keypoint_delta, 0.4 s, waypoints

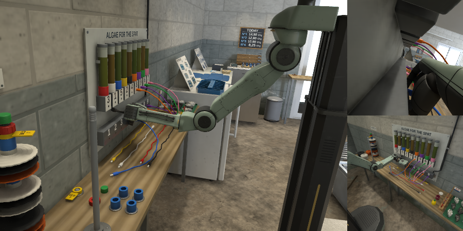R -194 519 1459, -19 81 56, 32 -49 81, 1, tips 22 40 129, 25 67 132, 8 54 76, -14 51 67. Camera 1400, 2 31 95, 100 -5 0

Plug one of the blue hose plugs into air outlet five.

R518499496503498503500503496t505515493i503485490m500500500r500500501
